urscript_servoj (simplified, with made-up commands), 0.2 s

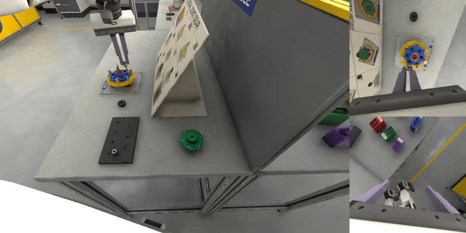R joints 154 69 -115 113 -55 114 -93, 310 -340 230, 0 0 -100, -64 -77 0, 128. L joints 111 33 -118 51 -72 84 48, 630 365 80, 11 8 -99, -57 82 0, 11. Torso joints 241. Base. Head 15 49. Camera 145 21 386, 63 17 -76, 27 -96 0
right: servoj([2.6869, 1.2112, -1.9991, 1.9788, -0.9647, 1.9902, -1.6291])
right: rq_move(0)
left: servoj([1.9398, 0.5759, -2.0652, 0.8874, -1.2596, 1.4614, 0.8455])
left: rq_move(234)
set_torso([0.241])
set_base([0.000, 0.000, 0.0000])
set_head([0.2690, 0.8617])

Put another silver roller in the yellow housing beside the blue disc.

left: servoj([1.9333, 0.5795, -2.0662, 0.8954, -1.2625, 1.4515, 0.8505])
left: rq_move(255)
set_base([0.000, 0.000, 0.0003])
